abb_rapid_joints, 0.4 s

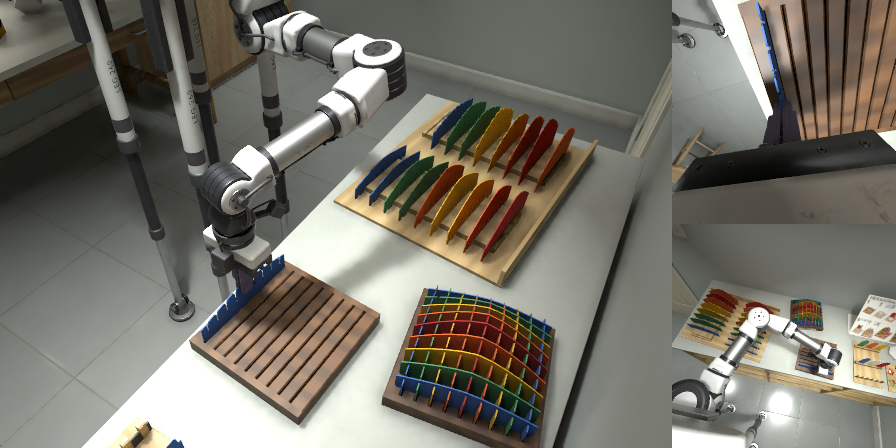R joints 11 96 99 97 85 80 -13, 513 -455 899, 0 -1 -100, 100 -7 0, 1. Torso joints 668. Base. Camera 965 -888 1631, -37 62 -69, 85 52 1
MoveAbsJ [11.1,95.7,98.9,96.9,85.4,80.0,-13.2], vmax, fine, tool0;
g_MoveTo 1.1;
Set_torso [668.5];
Set_base [0.0,0.0,0.0];

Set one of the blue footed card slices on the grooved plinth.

MoveAbsJ [11.1,95.7,99.0,96.9,85.5,79.9,-13.2], vmax, fine, tool0;
g_MoveTo 16.1;
